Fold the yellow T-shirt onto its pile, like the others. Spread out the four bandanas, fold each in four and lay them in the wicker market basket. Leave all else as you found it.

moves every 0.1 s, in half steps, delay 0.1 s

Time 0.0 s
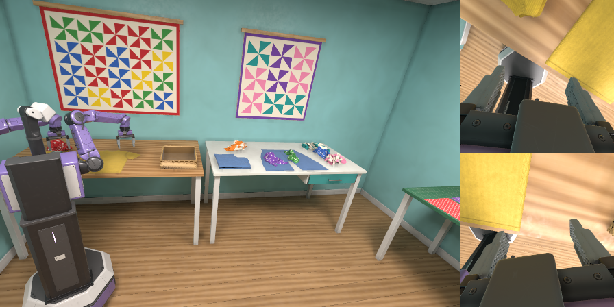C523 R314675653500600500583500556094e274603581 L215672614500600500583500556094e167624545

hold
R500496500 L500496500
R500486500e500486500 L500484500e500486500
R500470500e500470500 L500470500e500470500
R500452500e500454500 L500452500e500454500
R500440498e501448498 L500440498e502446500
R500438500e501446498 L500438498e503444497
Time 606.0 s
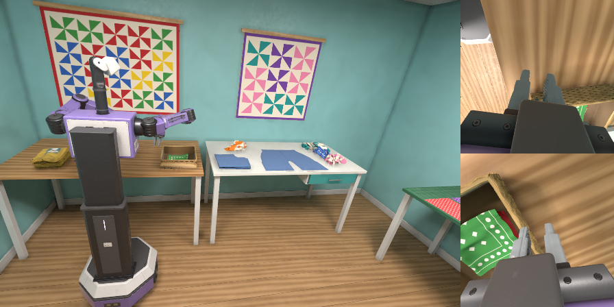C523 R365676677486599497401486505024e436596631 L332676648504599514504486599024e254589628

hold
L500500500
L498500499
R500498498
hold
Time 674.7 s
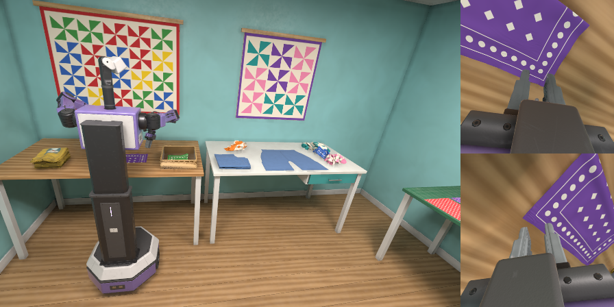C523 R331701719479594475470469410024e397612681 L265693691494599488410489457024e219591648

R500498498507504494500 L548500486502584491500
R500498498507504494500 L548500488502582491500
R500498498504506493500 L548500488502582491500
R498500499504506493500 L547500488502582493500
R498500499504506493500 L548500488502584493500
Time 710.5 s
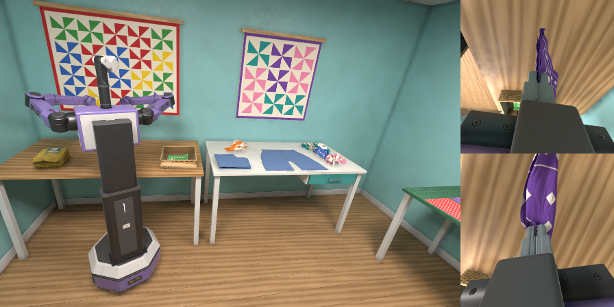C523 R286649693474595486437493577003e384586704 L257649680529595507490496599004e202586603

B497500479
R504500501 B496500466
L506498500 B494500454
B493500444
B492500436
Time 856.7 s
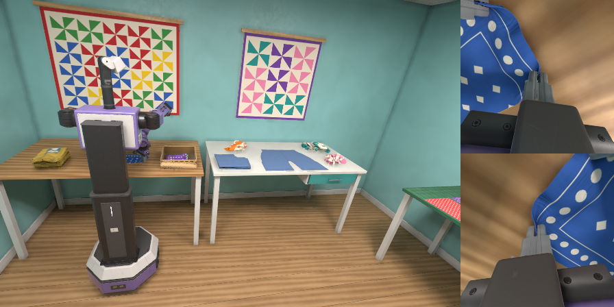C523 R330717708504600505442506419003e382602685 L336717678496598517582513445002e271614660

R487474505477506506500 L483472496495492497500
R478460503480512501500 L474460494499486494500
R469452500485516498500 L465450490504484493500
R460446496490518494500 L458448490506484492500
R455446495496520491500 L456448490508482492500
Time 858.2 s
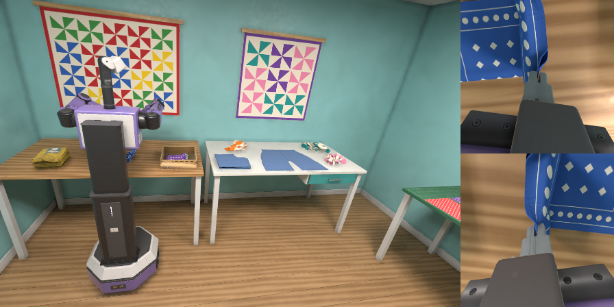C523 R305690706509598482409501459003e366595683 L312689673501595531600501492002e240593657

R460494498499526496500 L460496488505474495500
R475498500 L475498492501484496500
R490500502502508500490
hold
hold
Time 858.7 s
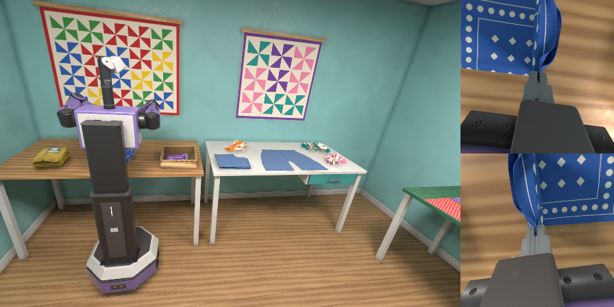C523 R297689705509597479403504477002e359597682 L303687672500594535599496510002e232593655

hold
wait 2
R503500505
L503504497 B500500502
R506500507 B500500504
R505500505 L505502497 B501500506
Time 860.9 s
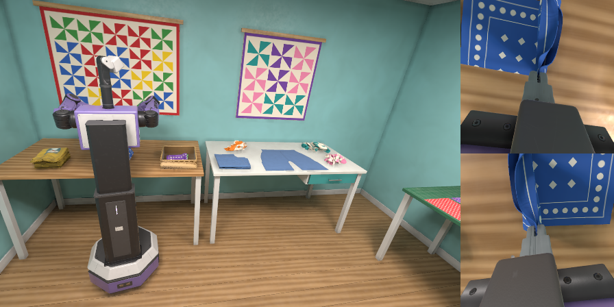C523 R292689704510597480404504472002e355592693 L299687671497593535599497516002e229593645

R550500512500512500500 L537502501498512500500 B502500525
R552500511500512500500 L540502502498512500500 B502500525
R552500511502512500500 L540502502498512500500 B502500526
R550500510502510500500 L539502500498512500500 B502500525
R550500510502510500500 L537502501498512500500 B502500525
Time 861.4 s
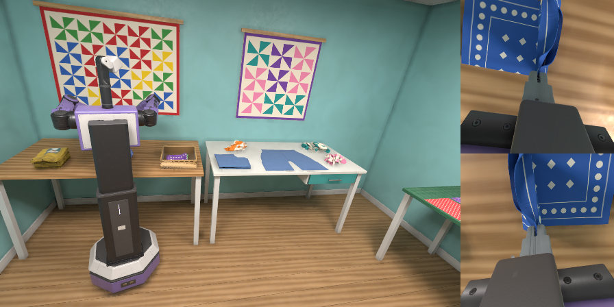C523 R291689704509597480404503472002e354590699 L299687671497594535599497516002e229594639

R550500510500510500500 L537502501498512499500 B502500524
R550502512500512502500 L537502501498512499500 B501500524
R550500512502512501500 L537502501498512499500 B501500523
R548500510502510500500 L537502501498512500500 B502500521
R548500509502510500500 L537502501498512500500 B502500520
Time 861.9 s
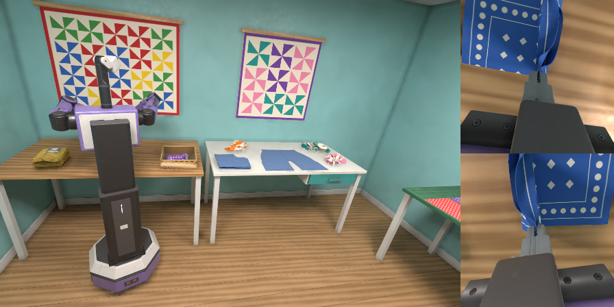C523 R291689704509597480404503472002e354588703 L299688671497594535599497517002e229595635

R544502511500510500500 L535502501498512500500 B501500519
R542502512500510502500 L532502502498510499500 B501500518
R539500509502508500500 L531500500498510499500 B501500516
R537500507502508500500 L529502501498510500500 B501500514
R533500508502508500500 L527502499498508500500e515512509 B501500512
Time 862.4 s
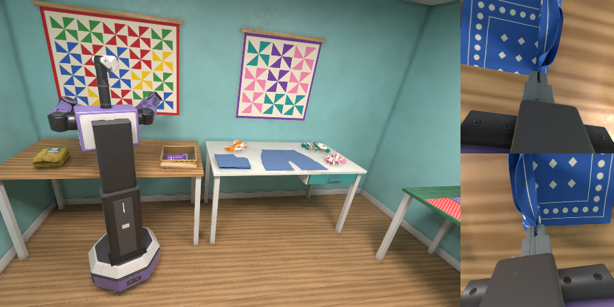C523 R292689704509597480404503472002e355586707 L299688671497594535599497515002e230596631

R531500509 L525502500498508500500 B501500511
R527500510500506502500 L521500501 B501500509
R522502507 L518502499498506499500 B501500507
R520500505502506500500 L516502498498506499500 B501500505
R516500506502504500500 L514502498
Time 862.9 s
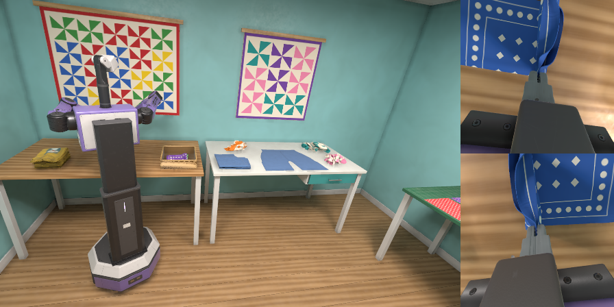C523 R294689705509597479404503474002e356585709 L301687671498594535599497514002e231597630

R512500505 L512502497500504500500
R510500506 L510502498
R509500504502502501500 L508502498498502500500
hold
hold
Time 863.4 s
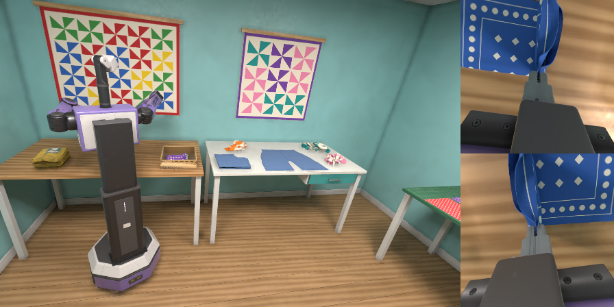C523 R296689705509597480403504475002e358585709 L302688672498593536599497512002e232597630

hold
R489498499501506498500 L489500497501494496500
R477496498501516496500 L475500492500490494500
R460496498502526491500 L457502486501482487500
R446498497504534491500 L444506483500476485500
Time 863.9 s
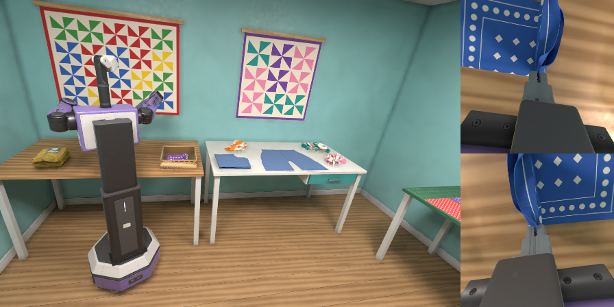C523 R295688705509597480402505480002e357585709 L301687672499593536599495515002e230597629

R437502497505536488500 L438510483499472482500
R435508496505536488500 L435514481497474480500
R437516495505534488500 L436520483495476481500
R439524495506534490500 L438526485495476481500
R439528495508530490500 L438530485495478481500
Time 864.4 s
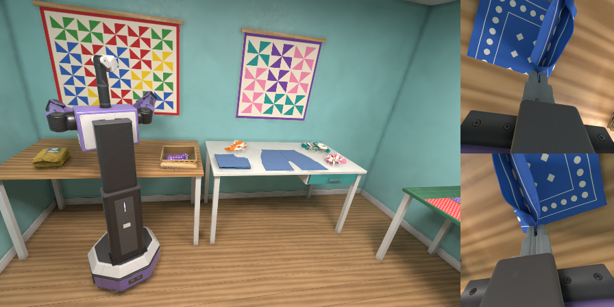C523 R281690703513597478401515508002e341588708 L286689669505593537592481534002e213601619

R441534494508528490500 L440534484495478479500
R443538496508524490500 L443538486495480479500e445542438
R445540495508524490500 L445544485497480480500e451546438
R450542496508522490500 L447546487497480480500e458546439
R451546496506522490500 L449548486497480480500
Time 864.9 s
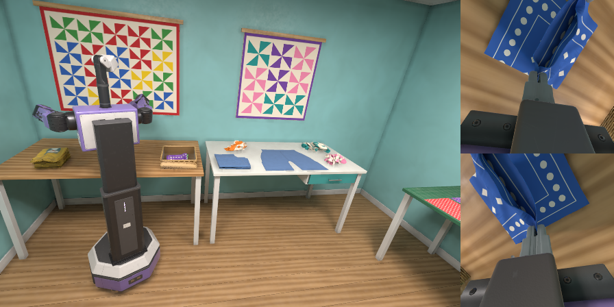C523 R270696702517596479406522526002e328594705 L275696667513592536582470548002e203608608

R453548495506522490500 L451550488497480480500
R453550495506522490500 L454552489498480482500
R460546496504518491500 L458548490498482484500
R467540498502516493500 L465542492499484488500
R477532500503512495500 L474534494499488490500
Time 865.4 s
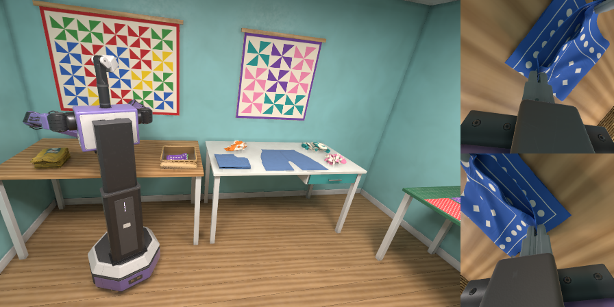C523 R260706700522595479414529542002e316606698 L264706665520590538569460560002e197616596

R484524500503508495500 L482526494498490492500
L490516494
R496508501502502500500
hold
R501502504 L500504498
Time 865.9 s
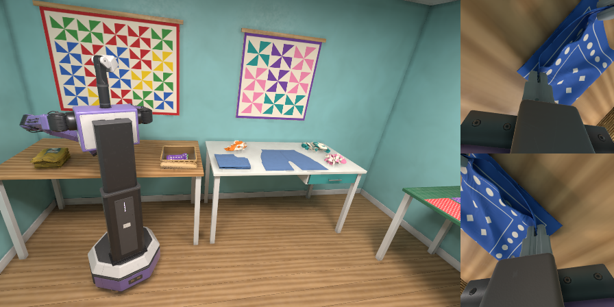C523 R256711699523595478417531547002e311612694 L260711664522589540562456565002e195620592

hold
hold
R499504504 L500508498500500500500
R497506505502502500500 L500512498500498498500
R495512503504504499500 L497516497
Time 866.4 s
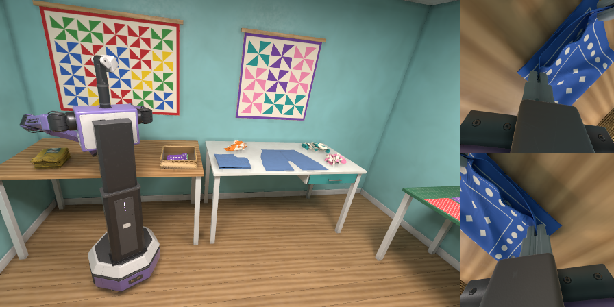C523 R256711699523595478418531547002e311613694 L260711664522589540562456565002e195620592

R495514503504506499500 L497520497497496497500
R494514501 L497520497
R495512503 L497518497
R497508503502502500500 L497512497500498498500
hold
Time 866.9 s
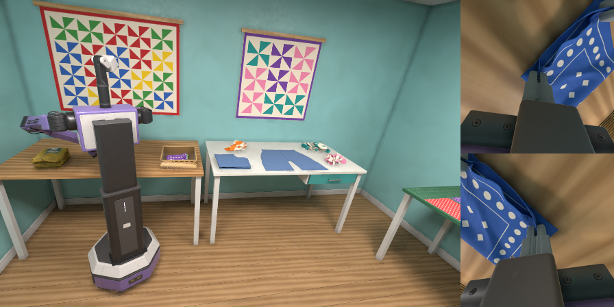C523 R254714699523595478419531550002e309616692 L259714664522589540560455566002e196622592

R501502504
hold
L503502497498502500500
hold
hold
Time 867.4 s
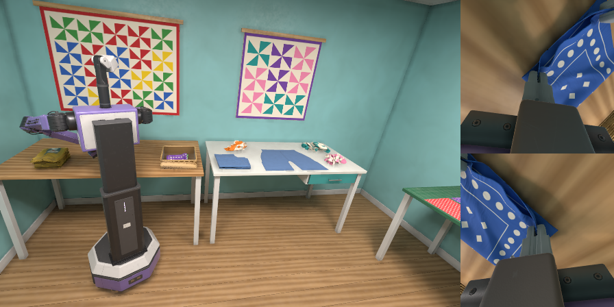C523 R254714699523595478420531551002e309616692 L259714664522589541559455567002e196623591

hold
R501498504502500501515 L501502496498500500515
R501496504 L501498496
R501494504
L500496500
hold
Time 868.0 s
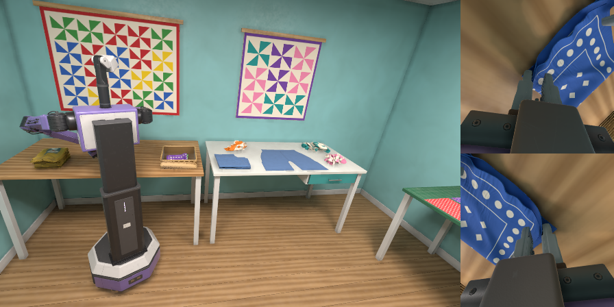C523 R254714700523595479420530551017e309615692 L259714664522589540559455567017e196622591

hold
hold
R494498501503500503500 L495498495
R489496505506500509500 L489496488498500500500e495498487
R480490511512500515500 L483492482494498501500
R476484512516500521500 L481486480490496502500
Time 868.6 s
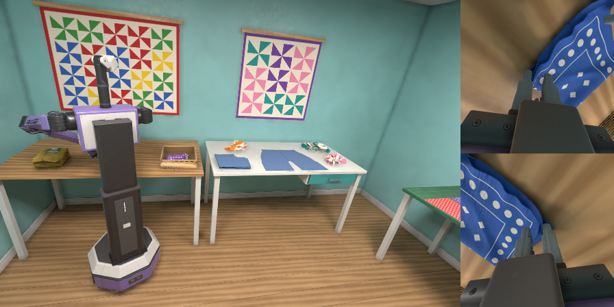C523 R253713700520596481419527552017e310614693 L258713663522589539559456567017e195621591

R478476510516500523500 L485478483485496506500
R485468506516502521500 L491470488481494507500
R490464501513504517500 L496464493478494510500
R494462500510504514500 L499462494478494510500
R498468499504502509500 L499466496482496509500
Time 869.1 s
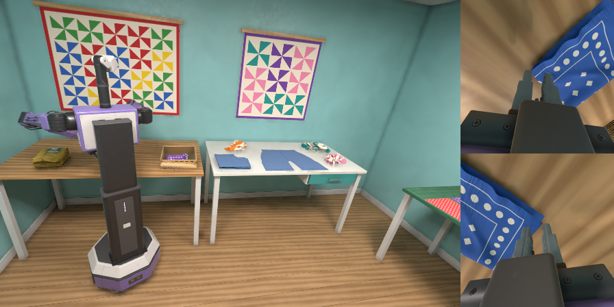C523 R249707702505600493417508555017e314605697 L255708660516595528558468575017e194615592

R500474498503500505500 L499474496487498505500
R500486498501500504500 L500486498
R500494498 L500494498
hold
hold
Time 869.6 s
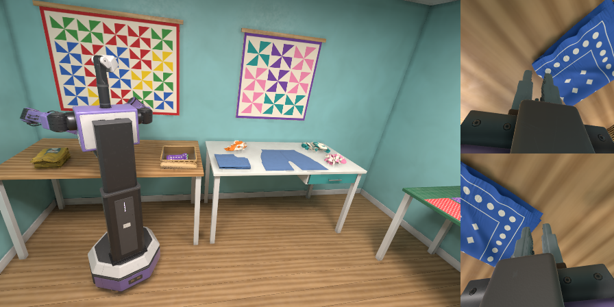C523 R249703702501600495417504555017e317600699 L255703659513597521558475577017e196610596

R508498498e502488500 L500500502500498502500
R519496493502500500503 L500500502499498502503
R532494488502500501500
R545496480502500501505 L502500501496498501503
R558494475503502503500 L503500503496498501500
R566494469505502503503 L505500505494496501503
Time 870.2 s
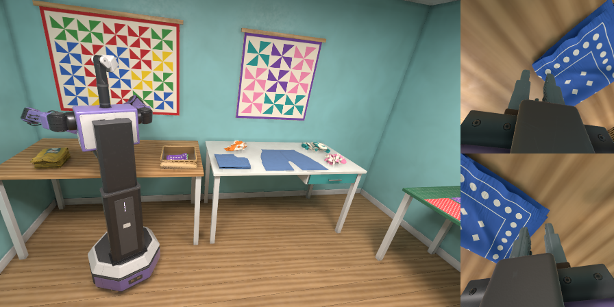C523 R255702699500600496417502556024e321594701 L255704659511597520557477579023e196610597

R572496465505500503500 L503500503495496503500
R571496461505500503503 L503500503495496503504
R572498457503500503500 L503500505495496503500
R569498456503500503500 L505502505
R566502452503500503500 L505502505494496501500
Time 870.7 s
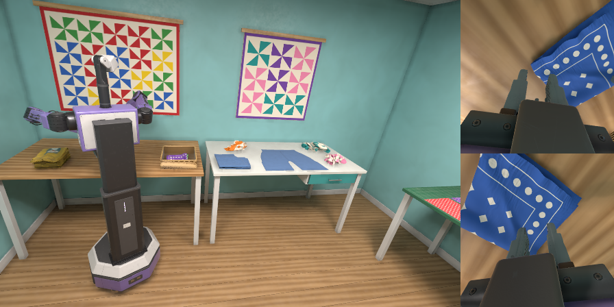C523 R269701692497600500417498556030e328586703 L256704660509598517556481581030e198609600

R566504450505500503504 L505504505496498501505
R563508449505500503500e499470488 L506506507496498501500
R561512447505500505500 L505508505496498501500
R559518446e495494495 L505510505496496501500
R556520445505500503503e509518512 L506510507496496501504
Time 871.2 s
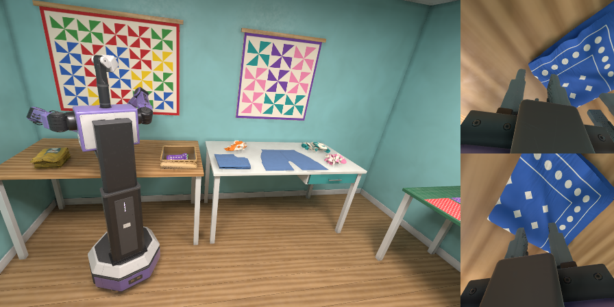C523 R283702681494600503417493556034e330579701 L257705661508599514554484582035e200610603

R549520448503500503500e522538523 L506510507496498501500
R541518457503500503500e537552534 L506510507496498501500
R529514468503500503500e539554531 L503508505
R521510476e533548525
R511506485e520530514
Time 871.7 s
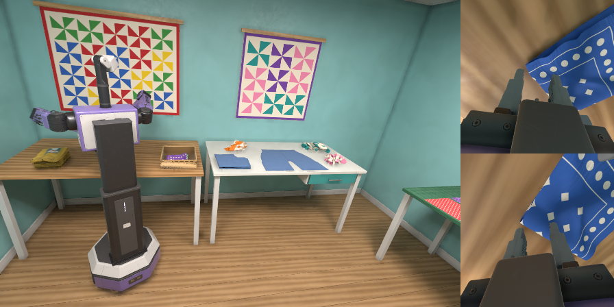C523 R294707670491599506418489556037e337589707 L258707663507599511552487584039e202611606

L500500500
hold
hold
hold
R500506500 L500506500498500500500
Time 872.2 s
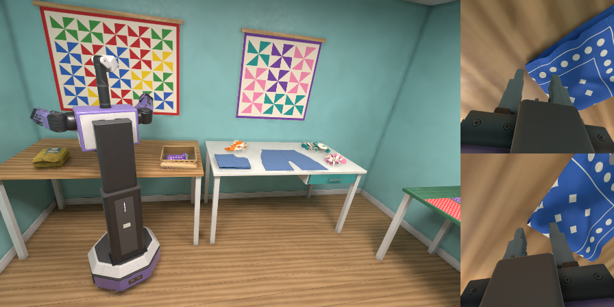C523 R295707669491599506418489556037e338591707 L258707663507599511552487584039e202612606

R501512498 L500514498498500500503
R501522496500502500500e499530504 L499524496
R501528496e501540506 L499528496
R500534498e504546507 L500532498
R498534500e499538504 L500534500
